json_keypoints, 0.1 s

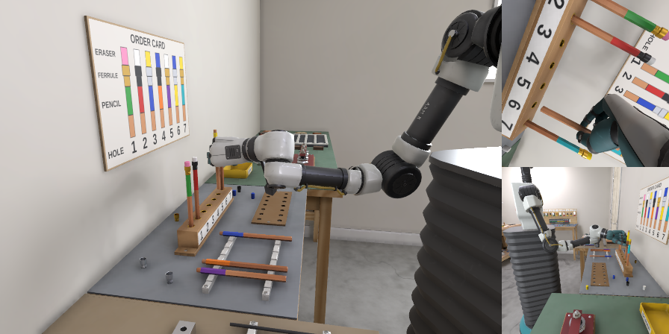R 523 -482 1040, 14 -96 -23, 99 14 -1, 0, tips 16 36 124, 16 58 126, 7 44 67, -10 42 59, -21 41 53. Base. Camera 612 414 1254, -20 -95 -26, -98 21 -1
{"arm": {"points": [506.1, -366.1, 1067.8, 512.7, -483.2, 1040.4, 532.5, -480.3, 1040.2], "thumb": [15.6, 36.2, 124.4], "index": [16.2, 57.8, 125.6], "middle": [6.7, 43.6, 66.5], "ring": [-9.9, 41.7, 58.9], "little": [-21.3, 40.9, 53.4]}, "base": [0.0, 0.0, 0.000]}

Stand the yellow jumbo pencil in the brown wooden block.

{"arm": {"points": [507.5, -368.6, 1058.0, 512.8, -486.3, 1032.8, 532.6, -483.6, 1032.6], "thumb": [16.3, 40.5, 123.3], "index": [16.6, 52.1, 123.3], "middle": [6.6, 43.6, 66.6], "ring": [-10.5, 41.4, 58.6], "little": [-20.5, 40.1, 53.2]}}
